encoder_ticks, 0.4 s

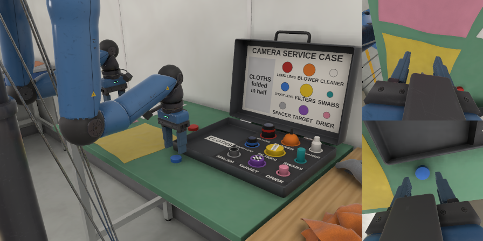R joints -11 -15 118 0 -103 10, 334 -167 51, 0 0 -100, 1 -100 0, 54. L joints -8 -13 126 0 -113 98, 336 180 104, 0 0 -100, 100 0 0, 51. Torso joints 736. Base. Camera -256 -894 498, 61 71 -36, 74 -67 -6
1924,1874,3393,2048,880,2164,54,1961,1895,3484,2050,764,3160,51,736,0,0,2048

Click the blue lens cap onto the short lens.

1924,1871,3331,2048,944,2170,50,1961,1895,3484,2050,764,3160,51,736,0,0,2048
